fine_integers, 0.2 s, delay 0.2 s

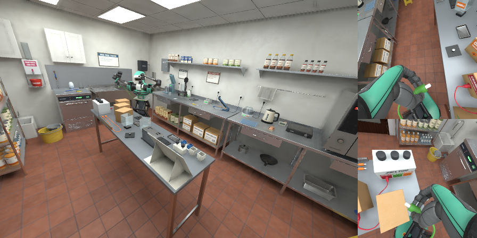R 450 -205 1251, 7 42 -90, 14 -90 -41, 15, tips 15 30 124, 23 60 125, 5 60 126, -10 43 56, -22 42 51. L 442 195 1257, 7 -43 -90, -16 -90 41, 16, tips 16 -29 124, 24 -60 126, 7 -60 126, -11 -43 56, -22 -42 51. Base. Camera 2564 1046 1679, -92 -8 -38, -12 99 9
44964,-20541,125146,-27027,-1736,-1380,1526,1488,2961,12405,2329,6007,12501,493,5966,12568,-998,4297,5609,-2207,4152,5077,44174,19529,125734,26969,-1944,1366,1564,1600,-2935,12398,2382,-5957,12558,724,-6041,12550,-1052,-4295,5622,-2199,-4192,5062,0,0,0

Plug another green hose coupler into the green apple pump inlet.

49516,-23856,118537,-27115,-332,-1662,32,1730,5665,11401,2172,4775,12054,546,4523,11853,-1013,4277,5597,-2161,4160,5104,45729,16020,124321,26240,-1579,1239,77,1718,-5655,11392,2175,-4689,12105,534,-4720,11920,-1073,-4320,5614,-2162,-4194,5058,-5,18,2
